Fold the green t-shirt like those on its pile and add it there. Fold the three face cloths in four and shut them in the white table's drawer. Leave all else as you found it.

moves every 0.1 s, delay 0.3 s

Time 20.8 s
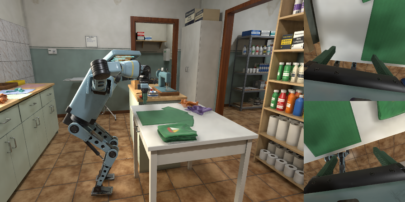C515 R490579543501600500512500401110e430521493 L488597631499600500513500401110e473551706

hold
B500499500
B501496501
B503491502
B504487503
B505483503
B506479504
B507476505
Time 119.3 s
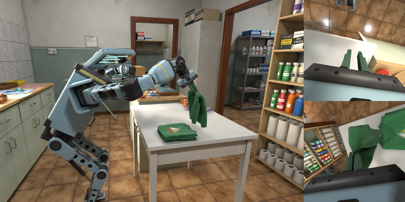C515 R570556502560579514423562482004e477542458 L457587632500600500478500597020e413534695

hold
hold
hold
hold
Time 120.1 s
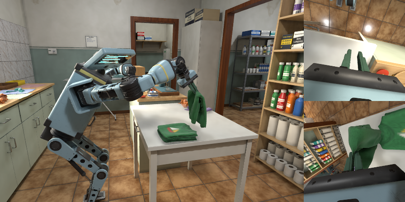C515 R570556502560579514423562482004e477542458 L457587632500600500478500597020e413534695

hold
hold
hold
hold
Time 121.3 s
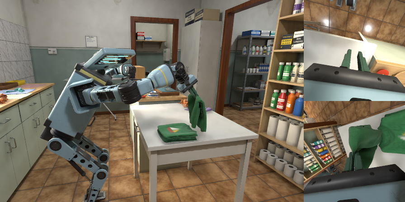C515 R570564500562577514425564483004e475546453 L457587632500600500478500597020e413534695

R481511496501500498500
R481511496501500498500
R483512496501500498500
R484513496501500498500
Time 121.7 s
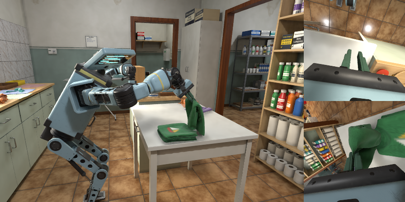C515 R564569498566574516428568483004e469550445 L457587632500600500478500597020e413534695

R484514496501500498500
R485514496500500498500
R485514497500500498500
R485514497501500498500
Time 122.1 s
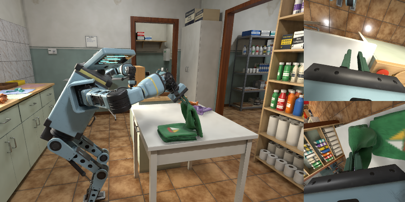C515 R557575497568571516431570484004e463554438 L457587632500600500478500597020e413534695

R485514496
R485514496501500498500
R486514497
R486514497500500498500
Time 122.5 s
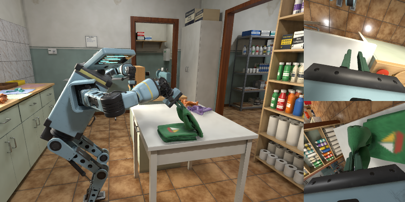C515 R550581495570569517432572484004e457556433 L457587632500600500478500597020e413534695

R485514497500500498500
R485514496501500498500
R485514496501500498500
R485514496501500498500
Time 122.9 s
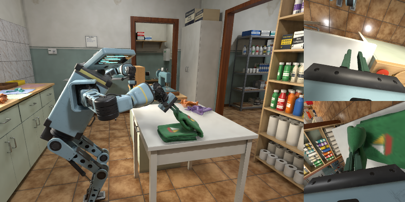C515 R544587494572567517435574485004e451559429 L457587632500600500478500597020e413534695

R485514497501500498500
R485513497500500498500
R485513497500500498500
R485514496501500498500
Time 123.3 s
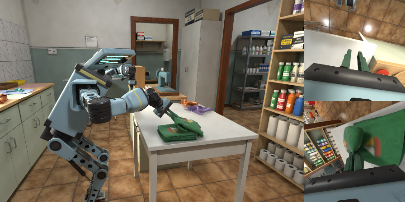C515 R537594492575564517437577486004e444560425 L457587632500600500478500597020e413534695

R485514496
R485514496500500499500
R485514497500500498500
R485513497501500498500
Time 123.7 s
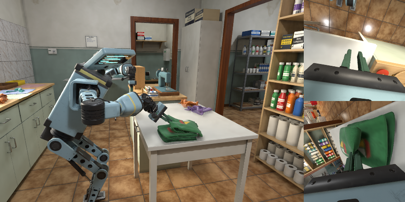C515 R530600490576562518439578486004e438561423 L457587632500600500478500597020e413534695

R488510497
R492508498
R496505499
hold
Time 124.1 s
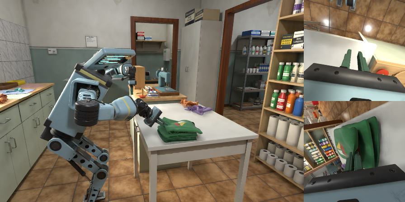C515 R524605489578560518441580486004e433561421 L457587632500600500478500597020e413534695

hold
R500499500500500499500
R499499500
R496501500500500500500
R493501499500500501500
